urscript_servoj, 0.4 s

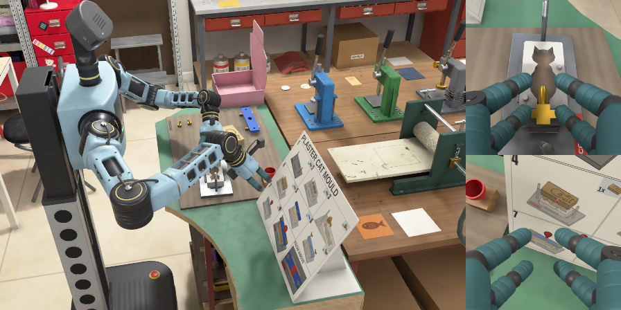R joints 68 78 -66 121 -107 62 -65, 518 -276 1008, 54 20 -82, 34 -94 0, 21, tips 19 -18 131, 19 18 131, -19 18 131, -19 -19 131. L joints 33 33 -43 108 -96 73 -134, 413 -6 926, -8 -76 -65, -100 7 5, 19, tips 19 18 131, 19 -18 131, -19 -19 131, -19 20 132. Torso joints 700. Base. Camera 237 -1409 1903, 14 81 -57, 98 -19 -2
servoj([1.1889, 1.3599, -1.1528, 2.1038, -1.8599, 1.0809, -1.1408]) # right
rq_move(208) # right
set_thumb([0.019, -0.018, 0.131]) # right
set_index([0.019, 0.018, 0.131]) # right
set_middle([-0.019, 0.018, 0.131]) # right
set_ring([-0.019, -0.019, 0.131]) # right
servoj([0.5708, 0.5772, -0.7506, 1.8885, -1.6794, 1.2704, -2.3470]) # left
rq_move(211) # left
set_thumb([0.019, 0.018, 0.131]) # left
set_index([0.019, -0.018, 0.131]) # left
set_middle([-0.019, -0.019, 0.131]) # left
set_ring([-0.019, 0.020, 0.132]) # left
set_torso([0.700])
set_base([0.000, 0.000, 0.0000])

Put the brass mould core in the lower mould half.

set_thumb([0.019, -0.018, 0.130]) # right
set_index([0.019, 0.019, 0.130]) # right
servoj([0.6559, 0.5537, -0.8322, 1.9303, -1.8130, 1.3375, -2.2195]) # left
set_middle([-0.019, -0.002, 0.126]) # left
set_ring([-0.019, 0.002, 0.126]) # left
set_base([0.000, 0.000, 0.0001])
